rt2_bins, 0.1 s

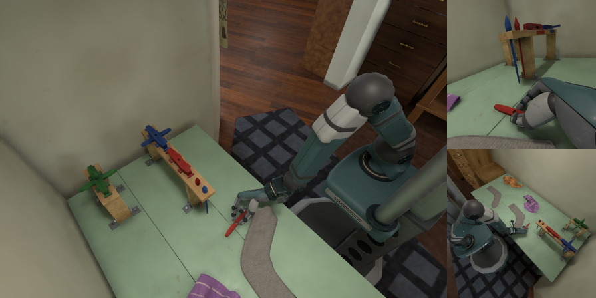R 226 502 13, -29 71 -64, 93 38 0, 4, tips 16 33 125, 15 61 126, 6 44 73. Base. Camera -32 755 854, 50 -37 -78, -59 -81 0

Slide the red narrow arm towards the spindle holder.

0 136 122 128 128 128 124 255 128 128 128 128 128 128 128 128 128 128 128 128
